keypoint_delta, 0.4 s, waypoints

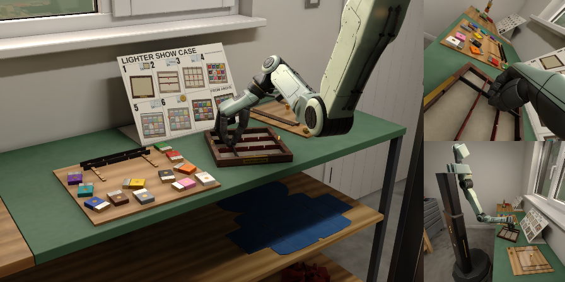R 65 595 1380, -8 100 -1, -98 -8 -19, 0, tips 19 48 149, 31 65 149, 8 65 150, -14 51 67. Base. Camera 629, 0 40 92, 100 -1 0

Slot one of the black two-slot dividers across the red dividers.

R500507499t500503499i500498499m500498499r500500500 B500500500
